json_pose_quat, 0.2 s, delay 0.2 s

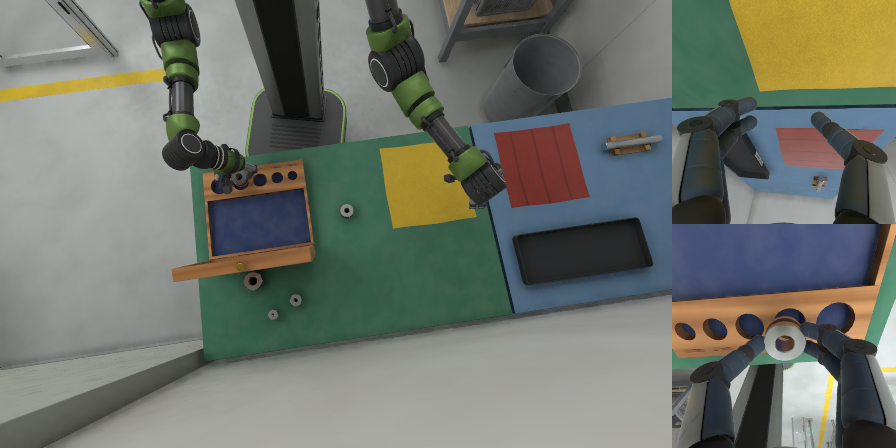R 477 -45 73, 0 1 -100, 25 -97 -1, 37, tips 0 -27 145, 12 25 147, -12 27 147. L 462 638 98, 6 29 -95, -100 -3 -8, 60, tips 0 39 146, 12 -38 147, -12 -38 147. Base. Camera 800 269 1111, -20 -2 -98, -9 100 0
{"right": {"position": [0.477, -0.045, 0.073], "rotation": [0.006, -0.992, -0.127, 0.000], "gripper": 0.037, "thumb": [0.000, -0.027, 0.145], "index": [0.012, 0.025, 0.147], "middle": [-0.012, 0.027, 0.147]}, "left": {"position": [0.462, 0.638, 0.098], "rotation": [0.128, -0.715, 0.683, 0.078], "gripper": 0.060, "thumb": [0.000, 0.039, 0.146], "index": [0.012, -0.038, 0.147], "middle": [-0.012, -0.038, 0.147]}, "base": [0.000, 0.000, 0.000]}

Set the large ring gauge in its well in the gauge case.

{"right": {"position": [0.478, -0.053, 0.061], "rotation": [0.001, -0.993, -0.121, -0.003], "gripper": 0.022, "thumb": [0.000, -0.009, 0.139], "index": [0.012, 0.012, 0.143], "middle": [-0.012, 0.012, 0.143]}, "left": {"position": [0.462, 0.638, 0.097], "thumb": [0.000, 0.039, 0.145], "index": [0.012, -0.038, 0.146], "middle": [-0.012, -0.038, 0.146]}}
